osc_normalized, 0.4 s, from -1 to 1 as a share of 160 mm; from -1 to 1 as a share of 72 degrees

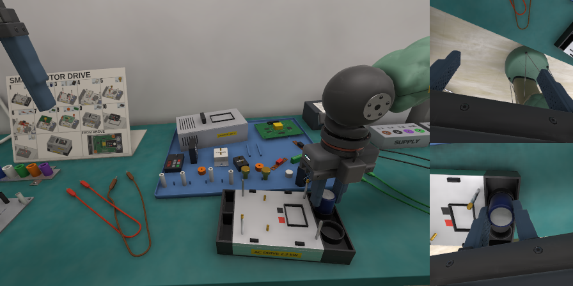R 542 -15 921, 0 1 -100, -3 -100 -1, 32. L 532 445 1183, 0 0 -100, 0 -100 0, 110. Camera 278 228 1251, 84 -10 -53, -16 -98 -7

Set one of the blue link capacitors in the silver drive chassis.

[0.002, -0.001, -0.021, 0.002, -0.001, 0.000, 0.60, 0.000, 0.000, 0.000, 0.000, 0.000, 0.000, -1.00]
